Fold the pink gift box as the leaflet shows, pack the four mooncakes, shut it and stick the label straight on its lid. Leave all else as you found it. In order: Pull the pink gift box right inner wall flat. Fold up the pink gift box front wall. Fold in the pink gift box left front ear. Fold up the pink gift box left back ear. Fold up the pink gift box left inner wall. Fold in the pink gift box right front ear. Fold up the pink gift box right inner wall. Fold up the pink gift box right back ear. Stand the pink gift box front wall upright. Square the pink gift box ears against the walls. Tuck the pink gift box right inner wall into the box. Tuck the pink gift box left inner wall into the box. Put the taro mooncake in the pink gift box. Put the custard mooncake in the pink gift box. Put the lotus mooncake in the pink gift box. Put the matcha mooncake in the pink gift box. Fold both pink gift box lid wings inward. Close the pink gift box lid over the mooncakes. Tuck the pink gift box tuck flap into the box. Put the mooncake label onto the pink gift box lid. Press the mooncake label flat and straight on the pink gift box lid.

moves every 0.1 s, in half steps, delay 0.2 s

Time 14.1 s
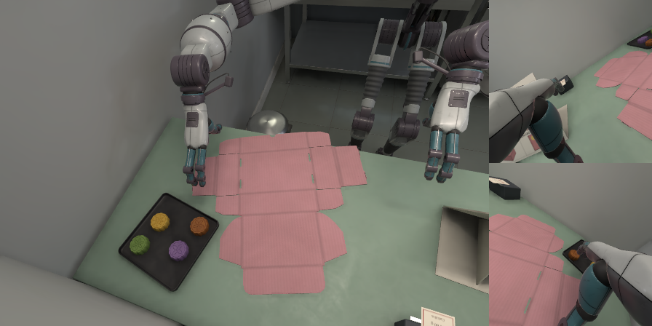C555 R455670372507600496481497402119t521456630i530660631m506660631e476635512 L594658355493598480533521592119t521545630i530340630m506340631e708665373

R519484454500488504500e504494449
R519484458500488504500e504494453
R518486461500490504500e506496459
R516482465500490504500e505490462
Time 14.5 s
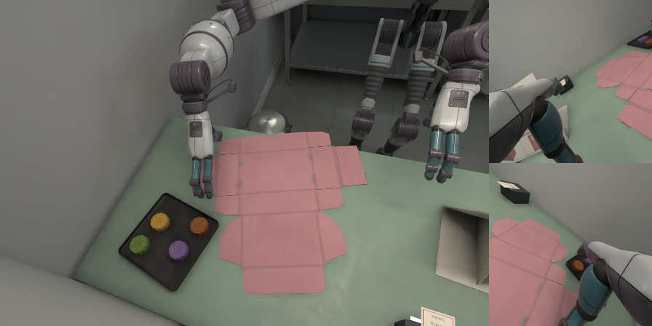C555 R458667362504600497490498401119t521456630i530660631m506660631e477634500 L594658355493598480533521592119t521545630i530340630m506340631e708665373

R515484470500492504500e504490467
R513486476499494503500e503492475
R511490479501494502500e504494476
R505490485501496502500e503492482
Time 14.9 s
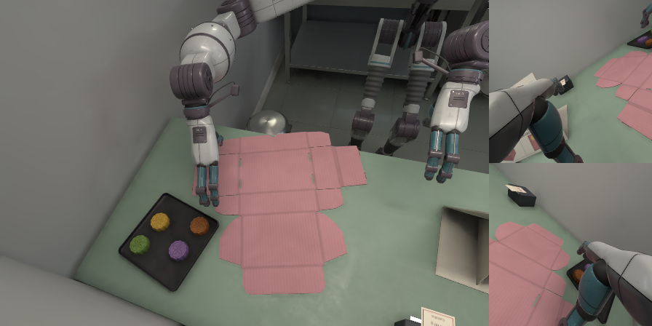C555 R462663355501600498497498400119t521456630i530660631m506660631e478633492 L594658355493598480533521592119t521545630i530340630m506340631e708665373

R504494488
R503498493498498501500
hold
hold
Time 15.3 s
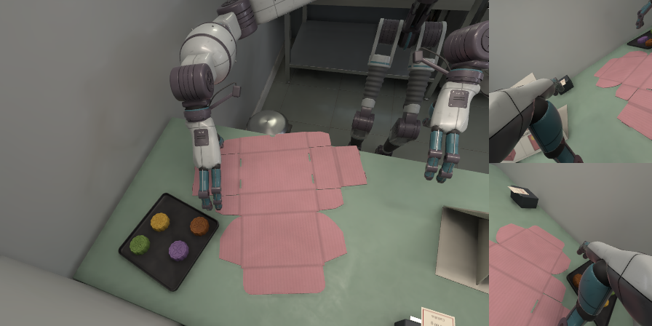C555 R463662352500600499499499400119t521456630i530660631m506660631e479632488 L594658355493598480533521592119t521545630i530340630m506340631e708665373

hold
R500500500 B497496500
B492488500
B486479501
R495498508500500500500 B481473501
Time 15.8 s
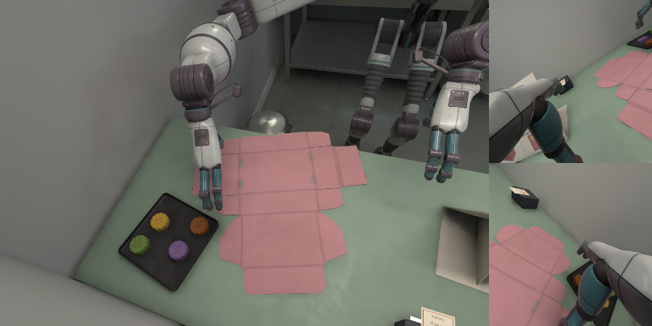C555 R463662352500600498500498400119t521456630i530660631m506660631e478632488 L594658355493598480533521592119t521545630i530340630m506340631e708665374

B478469501
B478469501
R502500499 B480471501
B483475501
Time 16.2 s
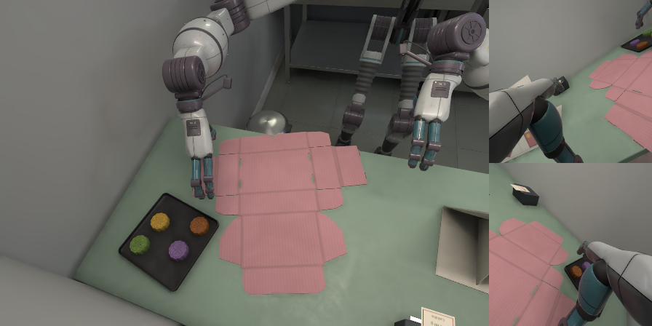C555 R456662362500600498500498400119t521456630i530660631m506660631e471632498 L587658365493598480533521592119t521545630i530340630m506340631e701665384

B488482500
B494491500
hold
hold
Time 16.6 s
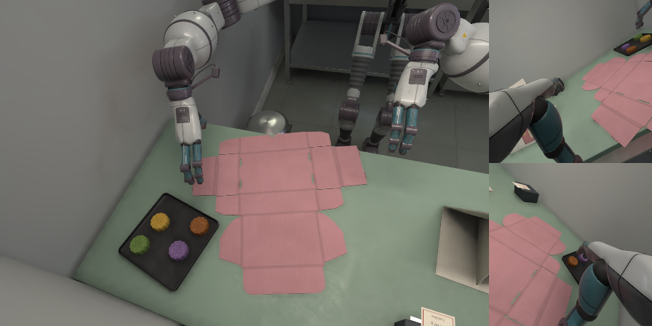C555 R449662372500600498500498400119t521456630i530660631m506660631e464632508 L579658376493598480533521592119t521545630i530340630m506340631e694665395

hold
hold
hold
hold
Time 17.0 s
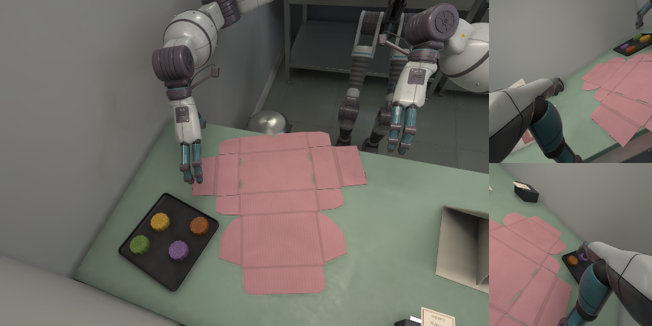C555 R449662372500600498501498400119t521456630i530660631m506660631e463632508 L580658376493598480533521592119t521545630i530340630m506340631e694665395

hold
hold
R500524500t500502502i500497503m500498502
R497548502t500506505i500493506m500494506
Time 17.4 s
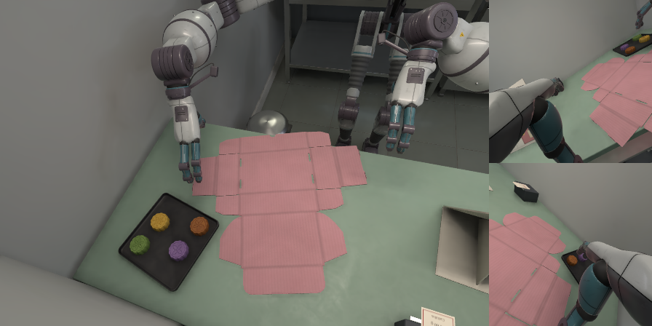C555 R448661373500600498500498400119t521456630i530660631m506660631e463632509 L579658376493598480533521592119t521545630i530340630m506340631e693665395

R495564503t500509509i500490509m500491509
R494562501t500511509i500492507m500490509
R497568502t500504505i500495505m500494505
R498568501t500502502i500495504m500495504
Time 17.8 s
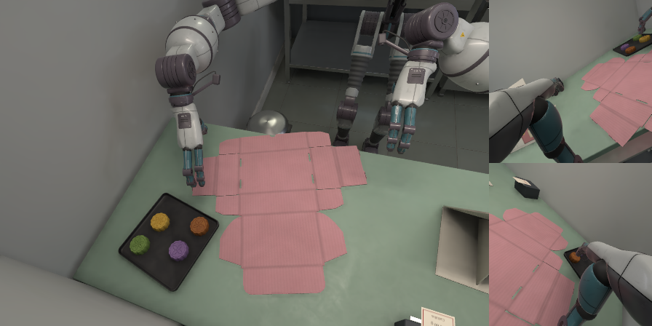C555 R448669373500600498500498400119t521461635i530653637m506655637e464635510 L579658376493598480533521592119t521545630i530340630m506340631e693665395

R499564503
R498556501t500502500i500498501e502512503
R498554501501500502500t500502501
R500550500t500504502i500498501m500498501
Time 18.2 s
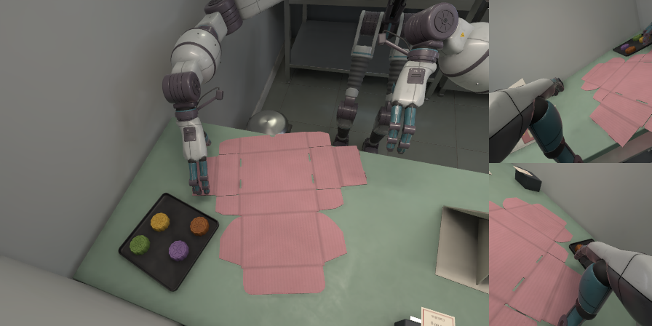C555 R448682373500600498500498400119t521467641i530647643m506648643e465640511 L579658376493598480533521592119t521545630i530340630m506340631e693665395

R502532499t500506504i500495504m500495504
Rt500509506i500492506m500491506
R498506501t500510506i500490507m500488508
R498506501i500491506m500485508
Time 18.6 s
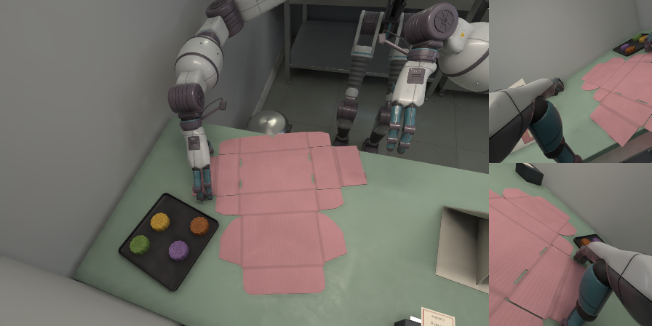C555 R447692373499600498500498400119t521471643i530644645m506646645e465642511 L580658376493598480533521592119t521545630i530340630m506340631e693665395

R498506501i500500499m500483506
Rt500508504m500484504
R498510504506500499500t500504502m500490503
Rt500501499
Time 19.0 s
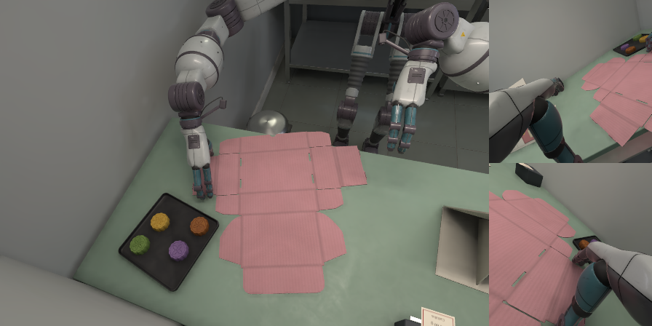C555 R448690372499600497500497400119t521478648i530636651m505640652e465642511 L580658376493598480533521592119t521545630i530340630m506340631e694665395

Rt500506502i500497502m500497501
Rt500509503i500495502m500495500
R502512503506502499500i500495502 L497504502t500498501i500502502m500502502
R521510508504508500500 L493516511492500502500t500494504i500505505m500505505
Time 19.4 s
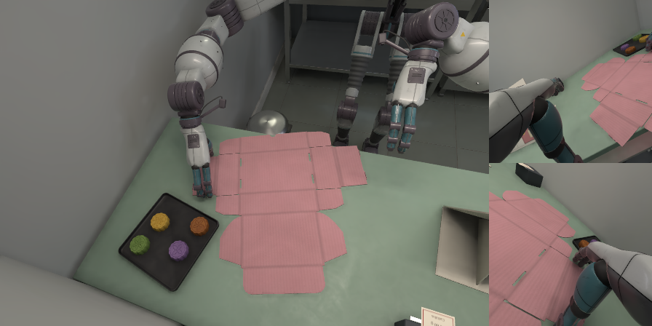C555 R447690373499600497501497400119t521481649i530638649m506637652e465642512 L580658376493598480533521592119t521545630i530340630m506340631e693665395

R543508517503512498500 L488532523486500504500t500492508i500508508m500508508
R556508523503516498500t502506502 L487540533482500506500t500490509i500510509m500510509
R558508523502516499500 L487540536481500507500t500489509i500511509m500511509
R560508522503516501500 L488542535482500506500t500489507i500511508m500511508
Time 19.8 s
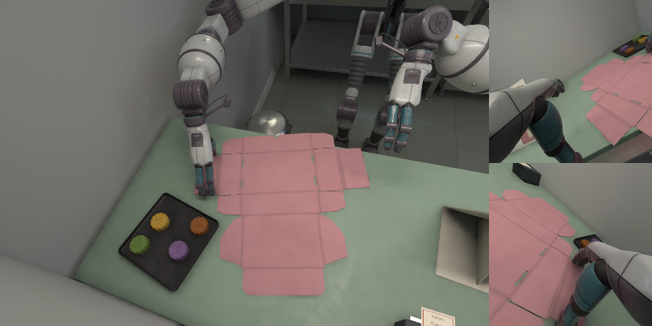C555 R451690374499600498496498400119t519485651i530634650m505637651e464641514 L578661378492597476532526591119t521539634i530345635m506345636e694667397

R562508521502516499500 L486540534482500506500i500511508m500511508e505526516
R562508521502516499500 L485542533482500506500t500496502i500511507m500511507e505524513
R562508521503516498500 L486538532484500508500t500498502i500511507m500511507
R563508520503516498500e497498511 L493526520490500503500t500498501i500511505m500511504
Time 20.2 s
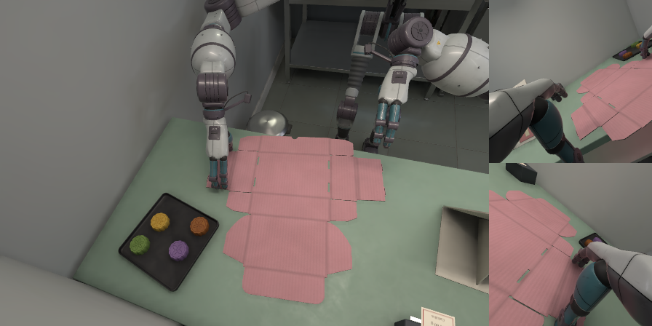C555 R463690379499600498484498401119t519488652i530634650m505636651e463641520 L576669385487592463531539587119t521526644i530359647m506359648e695674400

R564508522502516499500 L497510507t500495503i500511504m500511502
R564508522502514499500 Lt500493504i500511501m500510500
R561508520502514499500 Lt500491505i500508500m500510500
R539508511 Lt500490504i500508499m500510500
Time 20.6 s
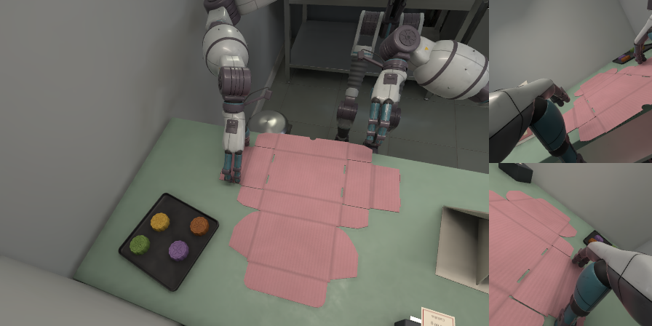C555 R476690384499600498473498404119t520488652i530634650m505636651e463640523 L574674390485588456529547583119t521522647i530373654m506373654e695677402

Lt500489503i500508500m500511500
R503508501 Lt500490501i500510500m500511500
Lt500492500i500510500m500511500
Lt500492500i500510500m500510500
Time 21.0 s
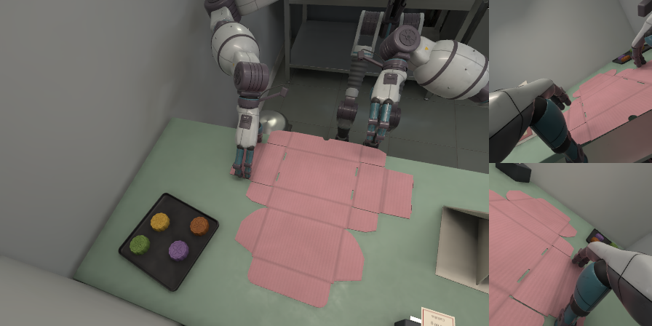C555 R484690386499600499467498406119t520488652i530634650m505636651e463641523 L574674390485588456529547583103t521510653i530385654m506387654e695677402

R503508501 Lt500491500i500510500m500510500
Lt500490500i500511500m500511500
Lt500489500i500511500m500511500
Lt500489500i500511500m500511500
